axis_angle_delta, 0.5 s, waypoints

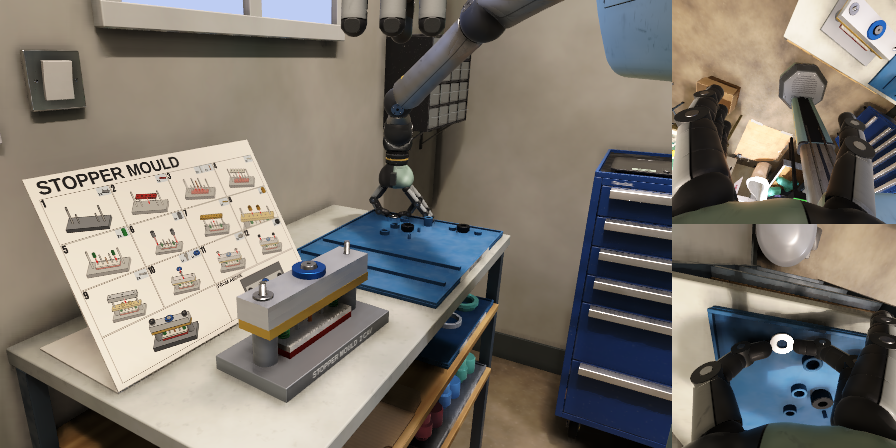R 401 -692 9, 0 0 -100, -99 12 0, 21, tips 0 -22 129, 23 95 135, 0 17 130, -23 99 132. L 372 240 446, 0 0 -100, 0 -100 0, 126, tips 0 76 145, 23 -74 147, 0 -74 147, -23 -74 147. Base. Camera 355 640 418, 15 -94 -31, -99 -15 1

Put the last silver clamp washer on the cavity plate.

right position: 0.0 0.0 1.0; rotation: 0.90 0.36 -0.23 0.4; gripper: 0.6; thumb: 0.0 0.4 -0.1; index: 0.0 -0.9 0.5; middle: 0.0 -0.4 -0.1; ring: 0.0 -0.7 0.6
left position: 0.0 0.1 0.0
base: 0.0 0.0 0.0
